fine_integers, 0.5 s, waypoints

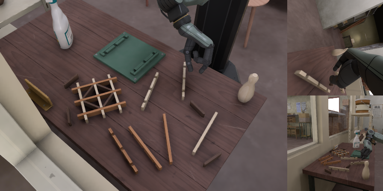R 516 116 82, 51 20 -84, -27 96 7, 8, tips 20 37 148, 21 76 150, 8 52 90, -14 49 79. Base. Camera 1151 296 777, -50 -33 -80, -52 85 -2
51639,11604,8196,-3196,25579,1906,781,1972,3719,14843,2075,7577,14971,807,5243,8951,-1375,4866,7945,0,0,0

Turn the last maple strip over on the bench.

62474,24936,6103,339,25445,938,746,1985,3731,14843,2050,7567,14964,787,5270,8998,-1373,4867,7958,-9,0,0
